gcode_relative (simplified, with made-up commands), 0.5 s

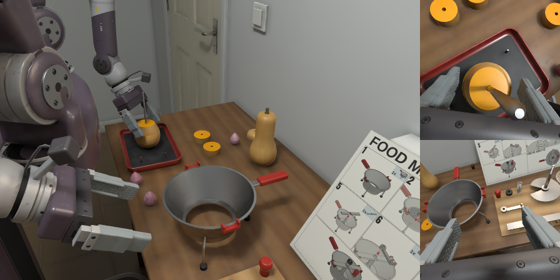R 166 -313 234, 84 -2 -55, -5 -100 -5, 94. L 296 210 87, 36 -36 -86, -70 -72 0, 90. Base. Camera 138 -673 574, 33 78 -52, 92 -39 0

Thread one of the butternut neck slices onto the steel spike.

T2 G91 G1 X0.3 Y5.4 Z28.9 A0.5 B0.1 C0.5 S90.1
